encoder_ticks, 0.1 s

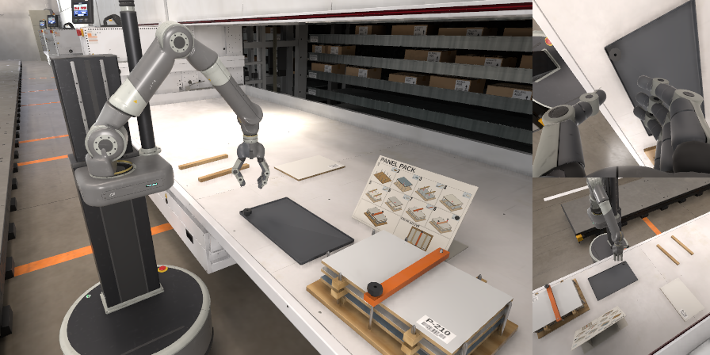R joints -74 34 13 109 -24 45 22, 102 515 748, 0 -1 -100, 49 87 -1, 51, tips 0 -38 176, 30 35 178, 0 36 178, -30 35 178. Torso joints 623. Base. Camera 1267 -171 1342, -77 50 -39, 55 83 -1
1201,2435,2199,3285,1780,2562,2300,51,0,-38,176,30,35,178,0,36,178,-30,35,178,623,0,0,2048

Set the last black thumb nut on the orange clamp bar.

1203,2436,2200,3285,1781,2562,2298,50,0,-38,176,30,34,178,0,36,178,-30,35,178,623,-40,0,2050
